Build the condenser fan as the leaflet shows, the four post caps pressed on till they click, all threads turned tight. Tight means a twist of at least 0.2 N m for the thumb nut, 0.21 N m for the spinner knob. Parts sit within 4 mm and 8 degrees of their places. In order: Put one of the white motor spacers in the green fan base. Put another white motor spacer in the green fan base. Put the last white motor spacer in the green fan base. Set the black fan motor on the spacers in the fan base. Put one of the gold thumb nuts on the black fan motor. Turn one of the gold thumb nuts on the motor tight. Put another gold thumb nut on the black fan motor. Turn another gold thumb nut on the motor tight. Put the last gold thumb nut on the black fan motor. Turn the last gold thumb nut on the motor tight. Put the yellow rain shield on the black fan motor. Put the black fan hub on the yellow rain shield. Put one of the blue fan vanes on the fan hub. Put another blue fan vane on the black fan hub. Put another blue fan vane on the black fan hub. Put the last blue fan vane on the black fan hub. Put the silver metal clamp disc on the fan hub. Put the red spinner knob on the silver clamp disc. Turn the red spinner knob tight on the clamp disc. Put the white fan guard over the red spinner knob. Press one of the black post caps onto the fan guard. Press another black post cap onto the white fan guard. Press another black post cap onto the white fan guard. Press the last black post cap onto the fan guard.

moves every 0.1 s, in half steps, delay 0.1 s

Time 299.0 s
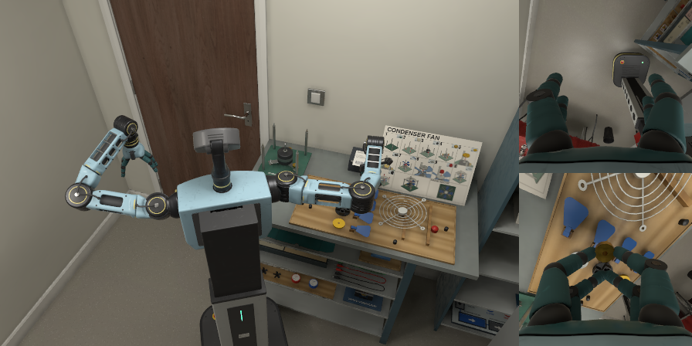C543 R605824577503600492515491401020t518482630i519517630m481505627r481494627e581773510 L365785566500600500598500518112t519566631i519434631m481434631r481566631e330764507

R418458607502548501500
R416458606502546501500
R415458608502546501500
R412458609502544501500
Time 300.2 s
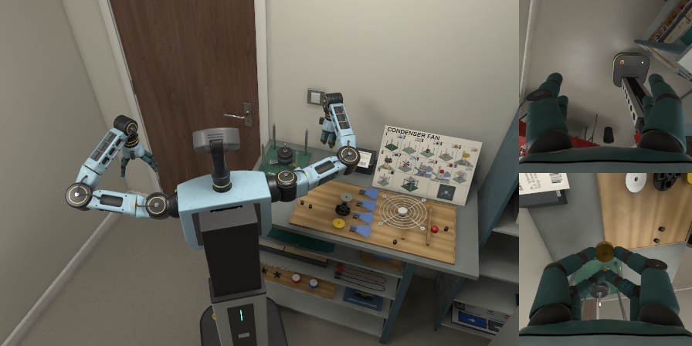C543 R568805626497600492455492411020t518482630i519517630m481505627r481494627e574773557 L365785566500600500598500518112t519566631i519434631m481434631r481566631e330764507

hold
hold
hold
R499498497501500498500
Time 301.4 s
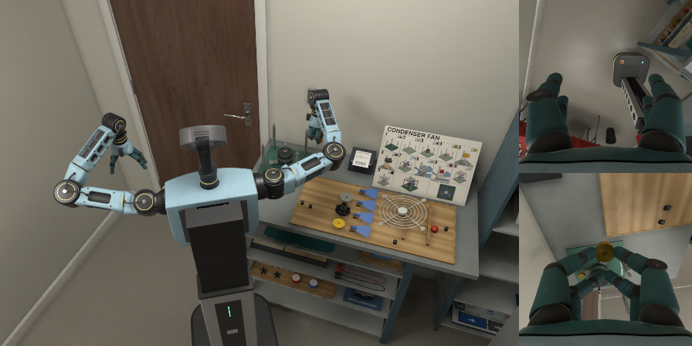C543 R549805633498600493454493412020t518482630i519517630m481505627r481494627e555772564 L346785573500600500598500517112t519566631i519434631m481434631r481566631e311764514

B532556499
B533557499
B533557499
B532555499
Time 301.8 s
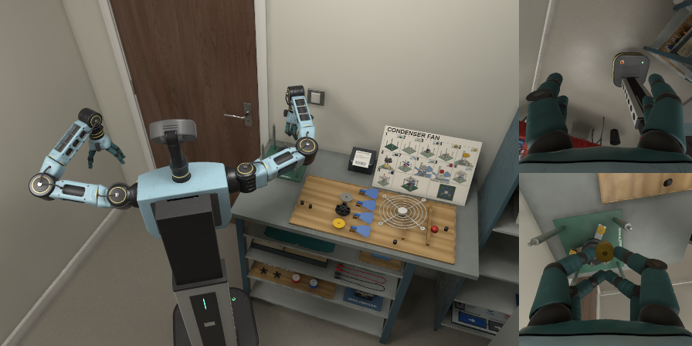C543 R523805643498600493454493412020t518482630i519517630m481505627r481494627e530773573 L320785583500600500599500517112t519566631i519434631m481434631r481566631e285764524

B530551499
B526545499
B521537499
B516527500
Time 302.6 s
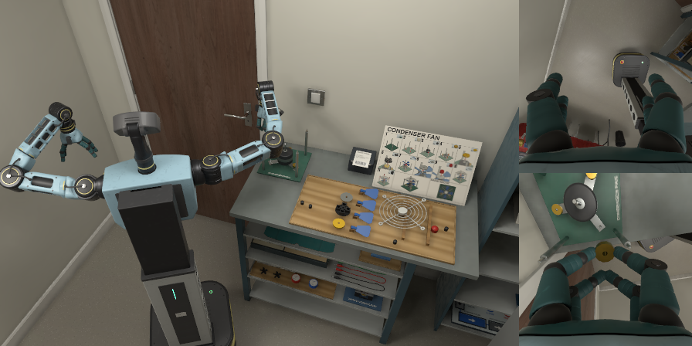C543 R497805652498600493453493412020t518482630i519517630m481505627r481494627e504773582 L294785593500600500599500517112t519566631i519434631m481434631r481566631e259764534

hold
hold
hold
hold
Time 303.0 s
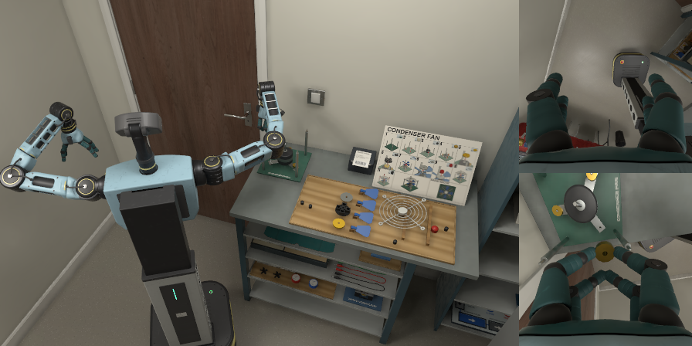C543 R497805652498600493453493412020t518482630i519517630m481505627r481494627e504773583 L295785593500600500599500517112t519566631i519434631m481434631r481566631e259764534

hold
hold
R499520497
R498546499
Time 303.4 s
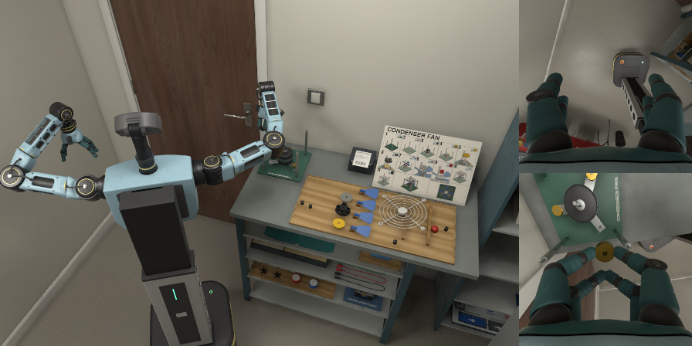C543 R498805652498600493453493412020t518482630i519517630m481505627r481494627e504773582 L295784593500600500599500517112t519566631i519434631m481434631r481566631e259764534

R498580499
R501602498
R502606496
R502598496502500501500
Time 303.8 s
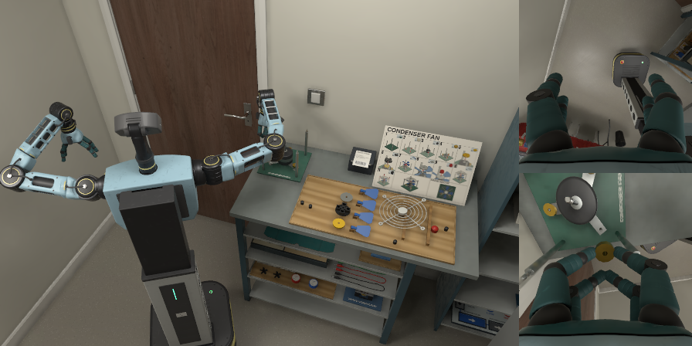C543 R498820652498600493453492412020t518482630i519517630m481505627r481494627e505775580 L295785593500600500599500517112t519566631i519434631m481434631r481566631e259764534

R500582496
R499572497
R499564497
R501560498
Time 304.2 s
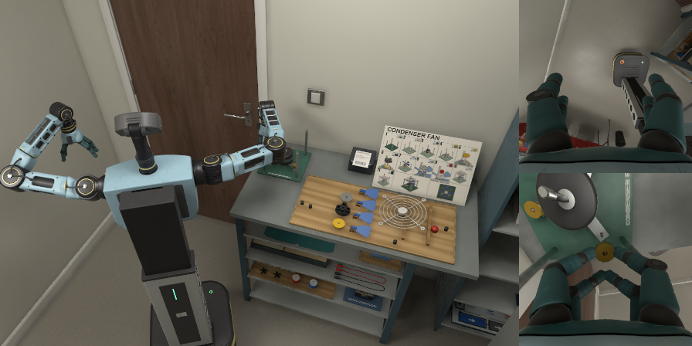C543 R497834652497600493454493412020t518482630i519517630m481505627r481494627e505778579 L295784593500600500599500517112t519566631i519434631m481434631r481566631e259764534

R501556498502498501500
R501550498
R499536497
hold
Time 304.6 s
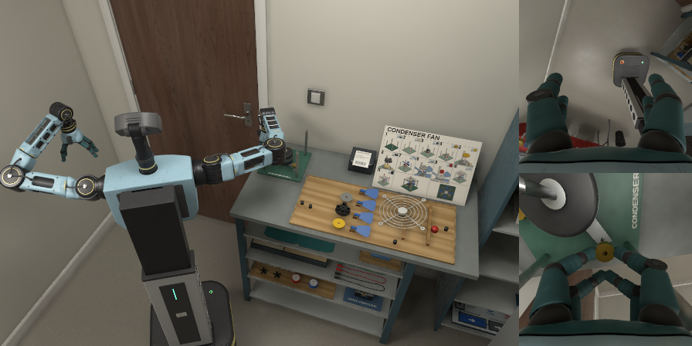C543 R498842652497600493454493411020t518482630i519517630m481505627r481494627e505779580 L295784593500600500599500517112t519566631i519434631m481434631r481566631e259764534

R499506497500500500500
hold
R499498497
hold
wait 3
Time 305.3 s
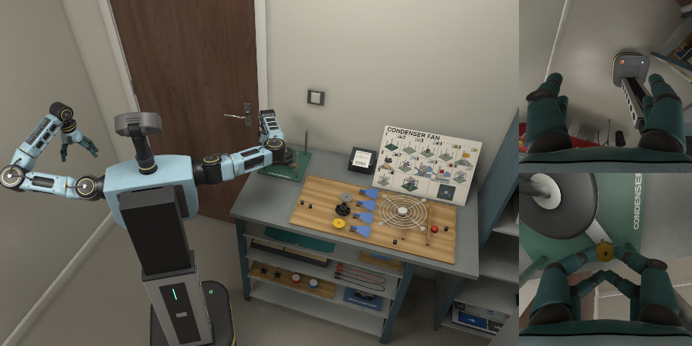C543 R498843652497600493454493411020t518482630i519517630m481505627r481494627e505780580 L295785593500600500599500517112t519566631i519434631m481434631r481566631e259764534

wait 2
R501506498500502500500
R501514498
R501520498
R500520500
R501518498
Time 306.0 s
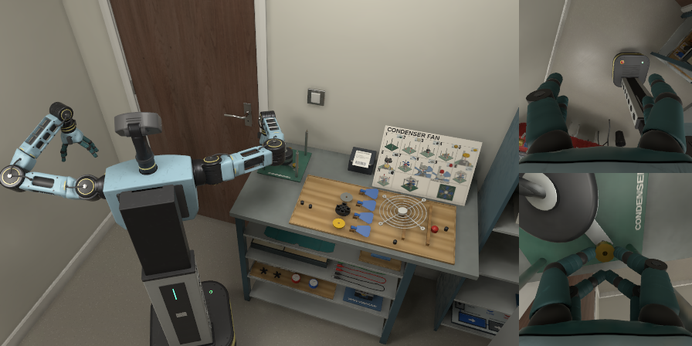C543 R498846652497600493454492412020t518482630i519517630m481505627r481494627e505780580 L295785593500600500599500517112t519566631i519434631m481434631r481566631e259764534

R499516497
R499514497
R499510497
R501506498
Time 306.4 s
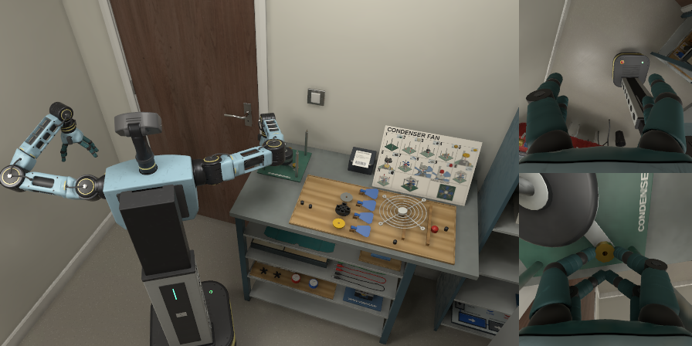C543 R498849652497600493454492412020t518482630i519517630m481505627r481494627e505781580 L295784593500600500599500517112t519566631i519434631m481434631r481566631e259764534

hold
hold
hold
R499504497
R499508497t500513495i500477489m500488493r500512493
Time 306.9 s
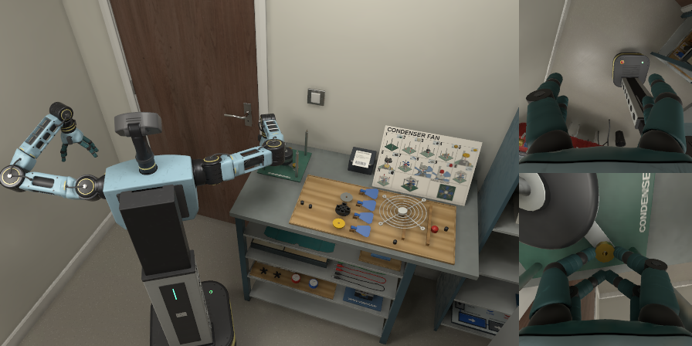C543 R498850652497600493454493412020t518482630i519517630m481505627r481494627e504781581 L295785593500600500599500517112t519566631i519434631m481434631r481566631e259764534

R499508497t500505499i500492497m500496498r500504498
Rt500499500i500501500m500501500r500499500
Rt500497500i500503500m500503500r500497500
Rt500497500m500503500r500497500
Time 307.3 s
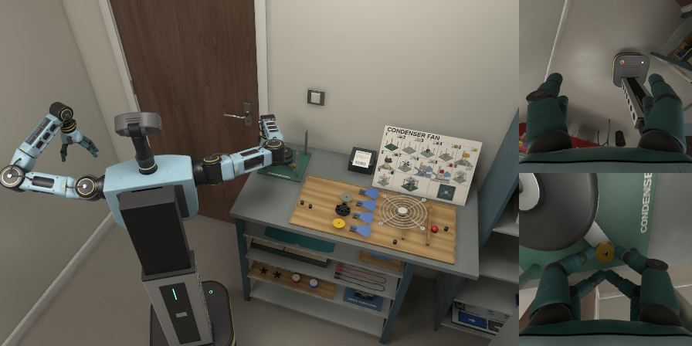C543 R498851652497600493454493412023t518480630i519519631m481506627r481493627e504781581 L295785593500600500599500517112t519566631i519434631m481434631r481566631e259764534

hold
R501498498497498501500i500501500
R500492500490492504500t500501500i500501500m500508502r500492502
R499486502478486511500m500511503r500490503
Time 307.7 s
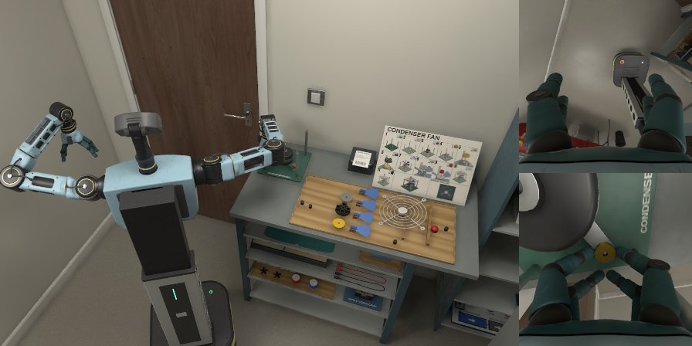C543 R498851652497600492454492412027t518478630i519521631m481509627r481491627e504781582 L295785593500600500599500517112t519566631i519434631m481434631r481566631e259764534

R498482504471480512500t500500501i500501500m500511503r500489503
R498480504467478512500t500499501m500508503
R499480502468478511500m500505502r500495502
R497482501469482507500i500501500m500503501r500497501
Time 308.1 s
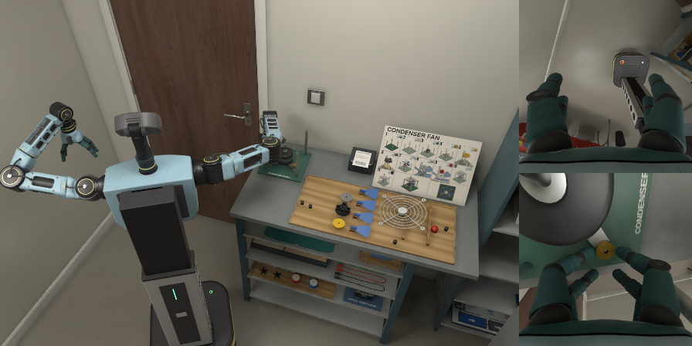C543 R498848653492597476465475410028t518478631i519522631m481520630r481480630e497783591 L295785593500600500599500517112t519566631i519434631m481434631r481566631e259764534

R495490502480500496500
R494500504490518481500
R493510506499532471500m500501500
R495514507501538466500
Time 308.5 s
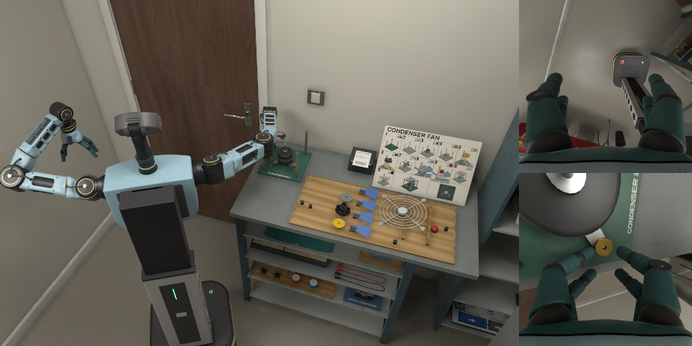C543 R497847653494594466463466414029t518478631i519522631m481522631r481478631e493784596 L295785593500600500599500517112t519566631i519434631m481434631r481566631e259764534

R494514509499540465500
R494514509499538465500
R498514506501536466500
R503514499505532467500e497496501
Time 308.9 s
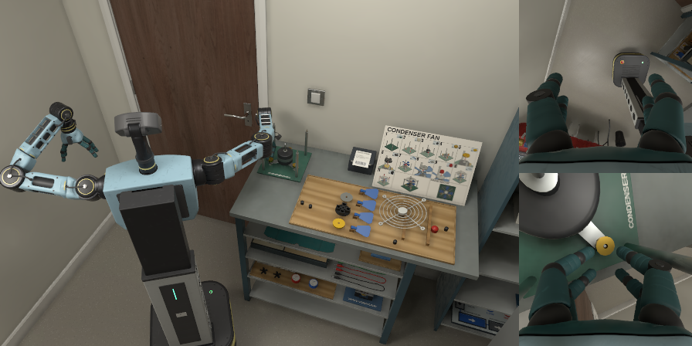C543 R497850655505594465439475425029t518478631i519522631m481522631r481478631e491785598 L295785593500600500599500517112t519566631i519434631m481434631r481566631e259764534

R506512496507528468500
R507512492507526468500
R507514492507526468500
R507512494503524471500
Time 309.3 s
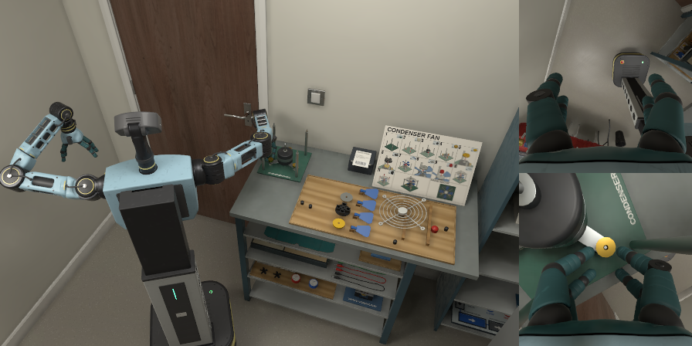C543 R498852655517593466424490436029t518478631i519522631m481523631r481478631e491785598 L295784593500600500599500517112t519566631i519434631m481434631r481566631e259763534

R506508496502516479500
hold
hold
hold
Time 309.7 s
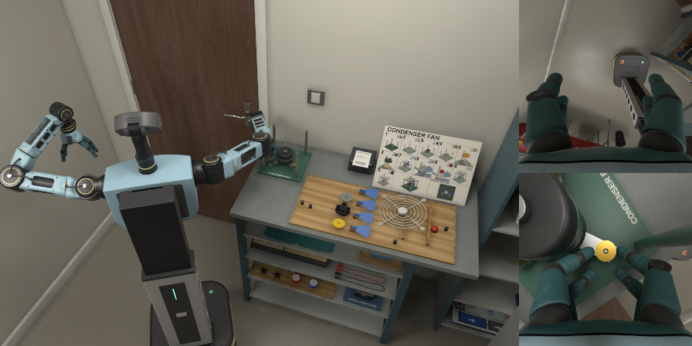C543 R499853654524591466418500443029t518478631i519522631m481523631r481478631e491785599 L295785593500600500599500517112t519566631i519434631m481434631r481566631e259763534

hold
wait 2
R478500506500502500500
R461500512
R468500504
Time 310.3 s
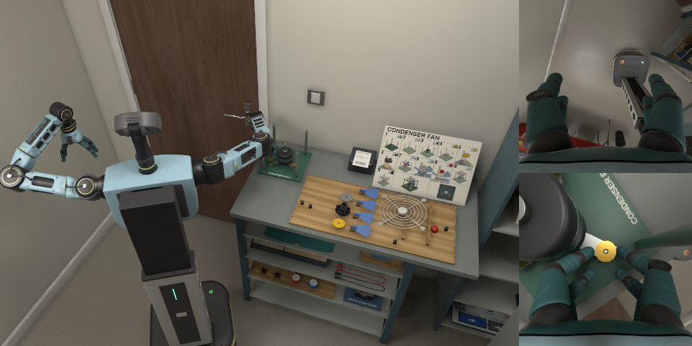C543 R498854655524591466418500443029t518477631i519522631m481523631r481478631e489785600 L295784593500600500599500517112t519566631i519434631m481434631r481566631e259763534

R491500490
R514498476
R525498471500500500500
R525500480
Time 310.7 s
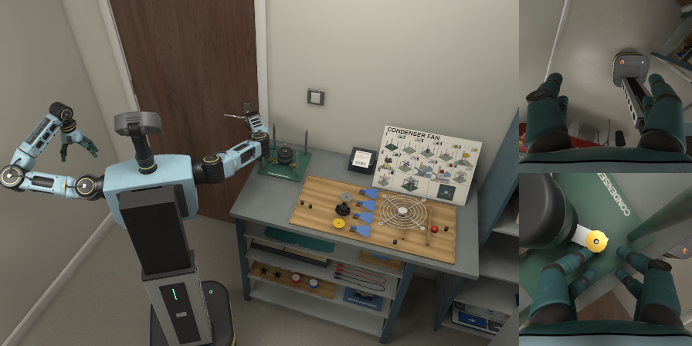C543 R496854655524591466418500443032t518475631i519522631m481523631r481478631e491785598 L294785593500600500599500517112t519566631i519434631m481434631r481566631e259764534

R519500495t501504499
R503498514t501505499
R485498526
R471498523
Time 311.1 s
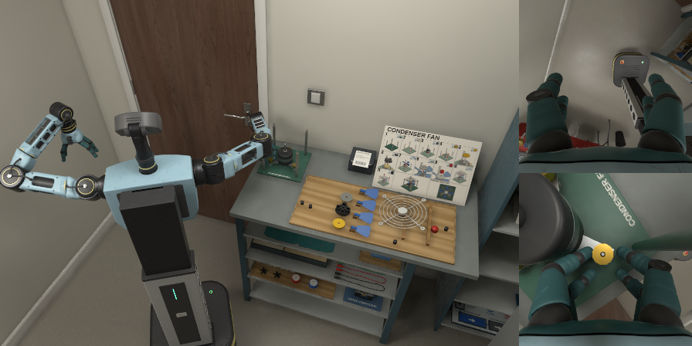C543 R499854654524591465418500443029t519478631i519522631m481523631r481478631e489785600 L295784592500600500599500517112t519566631i519434631m481434631r481566631e259763534

R468500509t500499500
R482498491
R503498477
R518498471
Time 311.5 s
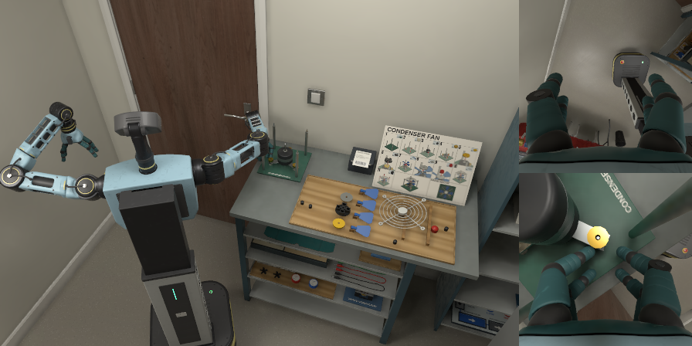C543 R494854656524591465418500443029t519478631i519522631m481523631r481478631e489785600 L294785593500600500599500517112t519566631i519434631m481434631r481566631e259764534

R527500470
R525500480
R519500495t501505500
R503498514
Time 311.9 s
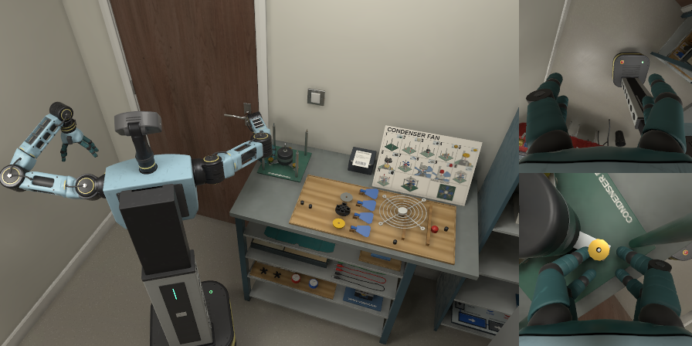C543 R498854653524591466418500443032t518474631i519522631m481523631r481478631e492785597 L295785593500600500599500517112t519566631i519434631m481434631r481566631e259764534

R487498527t500504500
R471498523t500503500
R468498511t499500500
R482498491t500499500
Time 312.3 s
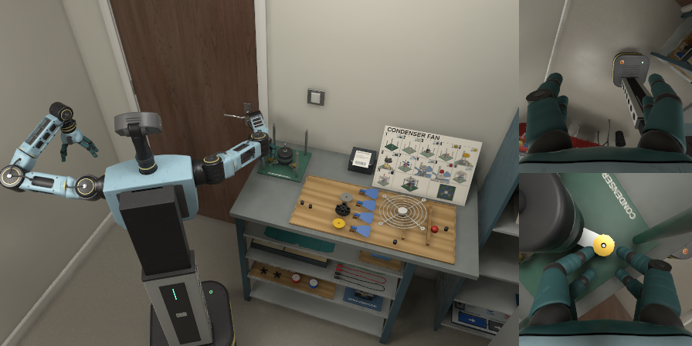C543 R496854656524591465417500444027t519479631i519522631m481523631r481478631e488786601 L295785593500600500599500517112t519566631i519434631m481434631r481566631e259763534

R503498477t500498500
R519500469
R527500470
R527500481
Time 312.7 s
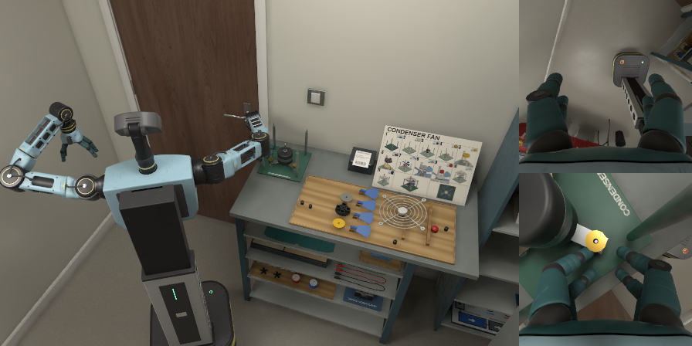C543 R496854654524591466418500443032t518474632i519522631m481523631r481478631e491785598 L294785593500600500599500517112t519566631i519434631m481434631r481566631e259764534

R519498497t501504499
R502498516t501505499
R485498526t500504499
R471500523t500501500
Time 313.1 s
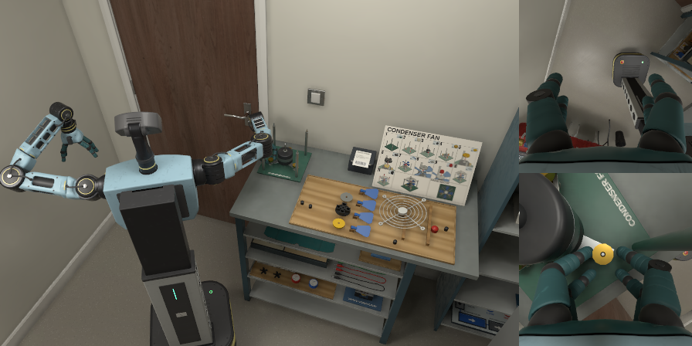C543 R499854654524591465418500443029t519478631i519522631m481523631r481478631e489786600 L295784592500600500599500517112t519566631i519434631m481434631r481566631e259763534

R468498509
R482498491
R503498477t500499500
R518498471
